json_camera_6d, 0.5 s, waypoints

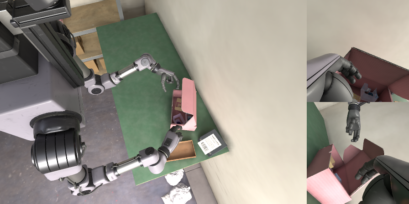R 137 189 935, 63 1 77, 15 -98 -11, 70, tips 15 4 124, 24 89 125, 5 89 125, -11 40 66, -27 38 59. L 107 -81 990, 23 96 15, -95 26 -18, 60, tips 15 -9 124, 24 -84 126, 5 -84 126, -11 -40 66, -27 -38 59. Base. Camera 1057, -3 -44 -90
{"right": {"position": [0.137, 0.189, 0.935], "rotation": [-0.758, -0.185, 0.625, 0.149, -0.983, -0.109], "gripper": 0.070, "thumb": [0.015, 0.004, 0.124], "index": [0.024, 0.089, 0.125], "middle": [0.005, 0.089, 0.125], "ring": [-0.011, 0.040, 0.066], "little": [-0.027, 0.038, 0.059]}, "left": {"position": [0.107, -0.081, 0.990], "rotation": [0.208, 0.097, -0.973, -0.950, 0.257, -0.177], "gripper": 0.060, "thumb": [0.015, -0.009, 0.124], "index": [0.024, -0.084, 0.126], "middle": [0.005, -0.084, 0.126], "ring": [-0.011, -0.040, 0.066], "little": [-0.027, -0.038, 0.059]}, "base": [0.000, 0.000, 0.000]}

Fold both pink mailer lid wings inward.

{"right": {"position": [0.153, 0.185, 0.944], "rotation": [-0.698, -0.671, 0.249, 0.652, -0.740, -0.165], "gripper": 0.070, "thumb": [0.015, 0.004, 0.124], "index": [0.024, 0.089, 0.125], "middle": [0.005, 0.089, 0.125], "ring": [-0.012, 0.040, 0.066], "little": [-0.027, 0.038, 0.059]}, "left": {"position": [0.107, -0.081, 0.990], "rotation": [0.208, 0.097, -0.973, -0.950, 0.257, -0.177], "gripper": 0.061, "thumb": [0.015, -0.009, 0.124], "index": [0.024, -0.084, 0.126], "middle": [0.005, -0.085, 0.126], "ring": [-0.011, -0.040, 0.066], "little": [-0.027, -0.038, 0.059]}, "base": [0.000, 0.000, 0.000]}
